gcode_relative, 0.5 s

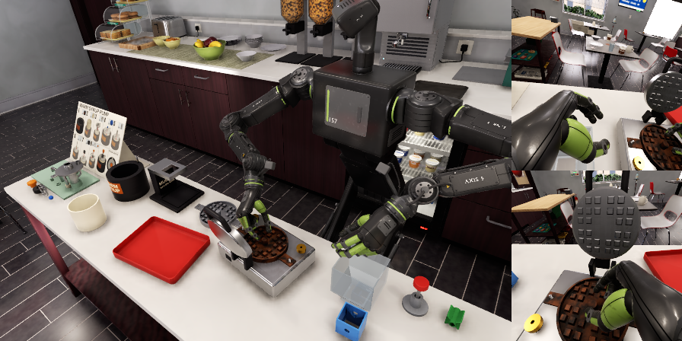R 499 -7 908, 3 64 -77, 100 -4 1, 16, tips 15 25 124, 15 69 125, 6 43 74, -10 40 66, -21 39 59. L 450 237 1000, 25 -69 -68, -94 -35 1, 35, tips 15 -22 124, 24 -71 126, 6 -72 126, -10 -40 66, -22 -39 60. Base. Camera 991 568 1626, -54 -64 -54, -72 69 -8

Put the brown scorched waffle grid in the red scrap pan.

T1 G91 G1 X0.9 Y2.1 Z-1.4 A1.5 B0.3 C-1.1 S17.0
T1 M100 (thumb) 0.1 -2.2 -0.2
T1 M100 (index) 0.1 1.3 0.6
